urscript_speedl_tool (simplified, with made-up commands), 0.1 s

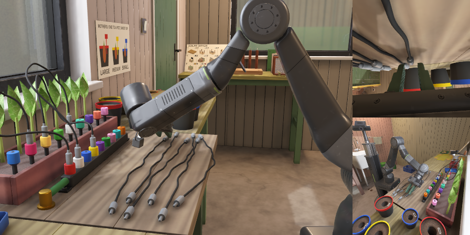R -38 285 1048, 28 59 76, -94 0 35, 24. Base. Camera 314, 0 22 98, 100 0 0

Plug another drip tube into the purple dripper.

speedl(in_tool([0.022, 0.005, 0.026, 0.00, 0.00, 0.00]), a=5)
rq_move(200)
set_base([0.000, 0.000, 0.00])
